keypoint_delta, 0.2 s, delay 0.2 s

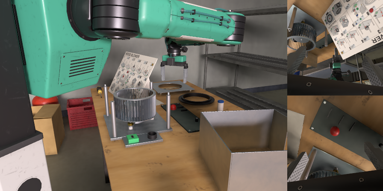R 145 270 1099, 0 100 -1, 84 0 -55, 110. L -251 56 1280, 56 79 -23, 56 -16 81, 110. Base. Camera 439, -1 30 95, 100 3 0

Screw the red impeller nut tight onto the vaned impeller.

R503584502502501501502501501 L500500500
